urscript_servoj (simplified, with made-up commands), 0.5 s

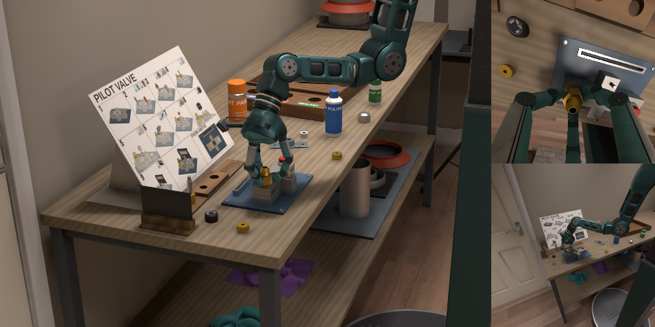R joints -46 7 95 18 -66 151, 333 310 917, 0 -1 -100, -29 -96 1, 30, tips 0 -24 152, 20 12 152, -20 12 152. Torso joints 829. Base. Camera -198 1774 1636, 34 -85 -40, -94 -35 -3
servoj([-0.8079, 0.1150, 1.6619, 0.3177, -1.1590, 2.6398])
rq_move(203)
set_thumb([0.000, -0.024, 0.152])
set_index([0.020, 0.012, 0.152])
set_middle([-0.020, 0.012, 0.152])
set_torso([0.829])
set_base([0.000, 0.000, 0.0000])

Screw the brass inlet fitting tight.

servoj([-0.7074, 0.2781, 1.4339, 0.6997, -1.6533, 1.6928])
rq_move(189)
set_thumb([0.000, -0.028, 0.153])
set_index([0.024, 0.014, 0.153])
set_middle([-0.024, 0.014, 0.152])
set_base([0.000, 0.000, 0.0002])
